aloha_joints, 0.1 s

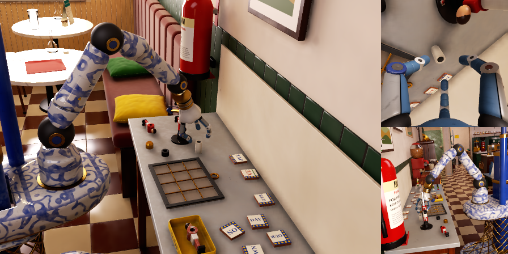R joints 12 25 16 109 -18 23 15, 595 9 87, 41 1 -91, 91 1 41, 66, tips 0 -41 146, 35 21 147, -35 21 147. Torso joints 422. Base. Camera -140 -1165 841, 45 76 -46, 87 -49 4
[0.214, 0.441, 0.283, 1.906, -0.315, 0.400, 0.270, 0.46, 0.000, -0.041, 0.146, 0.035, 0.021, 0.147, -0.035, 0.021, 0.147, 0.422, 0.000, 0.000, 0.000]

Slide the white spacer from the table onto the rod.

[0.204, 0.454, 0.272, 1.911, -0.324, 0.381, 0.279, 0.45, 0.000, -0.039, 0.146, 0.033, 0.020, 0.147, -0.033, 0.020, 0.147, 0.422, 0.000, 0.000, 0.000]
